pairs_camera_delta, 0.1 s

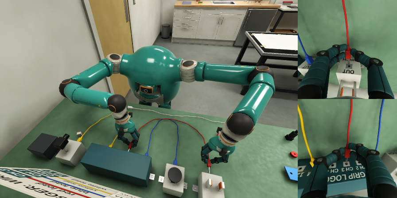R -88 211 651, 15 83 54, 97 -2 -24, 7, tips 0 -13 145, 12 10 146, -12 12 147. L 260 261 582, -14 77 62, 93 31 -17, 7, tips 0 15 144, 12 -8 146, -12 -11 146. Base. Camera 1499, -3 -73 -68

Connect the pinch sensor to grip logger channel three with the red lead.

R: position x=-3 y=+7 z=-7 grip=-7 thumb thumb_x=+0 thumb_y=+17 thumb_z=-8 index index_x=+0 index_y=-13 index_z=-6 middle middle_x=+0 middle_y=-16 middle_z=-7 | L: position x=-2 y=+7 z=-9 rotation rx=+0.7 ry=-0.2 rz=+0.4 grip=-7 thumb thumb_x=+0 thumb_y=-17 thumb_z=-8 index index_x=+0 index_y=+14 index_z=-7 middle middle_x=+0 middle_y=+15 middle_z=-7
